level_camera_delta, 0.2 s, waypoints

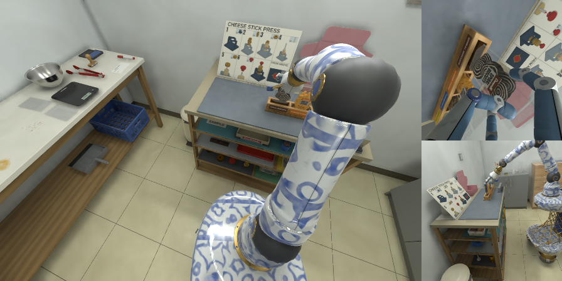R 352 475 632, 24 74 63, 25 -67 70, 62, tips 0 28 102, 39 22 147, -39 22 147. Base. Camera 1436, 0 82 58, 100 0 0

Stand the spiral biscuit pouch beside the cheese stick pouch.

R500500500500500500498t500500500i498499499m501499499 B500500500
